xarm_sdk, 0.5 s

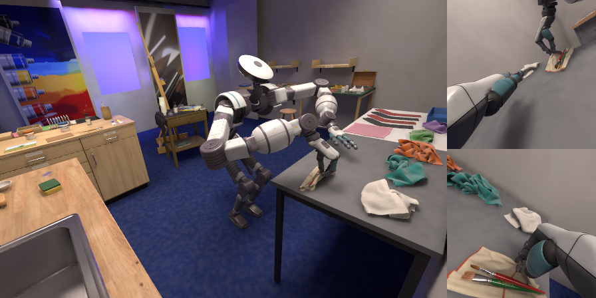R 745 -178 869, -6 3 -100, 100 1 -6, 0, tips 20 49 154, 29 65 155, 6 62 154. L 670 179 817, 35 -24 -91, -75 51 -42, 35, tips 73 -128 92, 38 -177 119, 6 -189 126. Base. Camera 1107 -1068 1407, -72 57 -41, 65 76 -8
right.set_servo_cartesian([745.2, -177.5, 869.0, -176.6, -1.7, 90.3])
right.set_gripper_position(0)
right.move_thumb(20.2, 48.6, 153.9)
right.move_index(29.2, 64.7, 155.5)
right.move_middle(5.5, 61.6, 154.1)
left.set_servo_cartesian([669.7, 179.4, 817.0, -155.0, -0.4, -124.5])
left.set_gripper_position(250)
left.move_thumb(72.9, -127.9, 91.9)
left.move_index(37.8, -177.0, 119.2)
left.move_middle(6.1, -189.5, 125.7)
base.move(0.0, 0.0, 0.0)

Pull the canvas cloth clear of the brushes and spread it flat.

right.set_servo_cartesian([765.5, -173.1, 876.7, -176.6, -1.7, 90.3])
right.move_thumb(23.0, 67.9, 147.2)
right.move_index(28.7, 49.6, 149.6)
right.move_middle(6.0, 57.3, 152.2)
left.set_gripper_position(247)
left.move_thumb(72.6, -128.0, 91.9)
left.move_index(37.7, -176.7, 120.3)
left.move_middle(6.1, -189.3, 125.9)
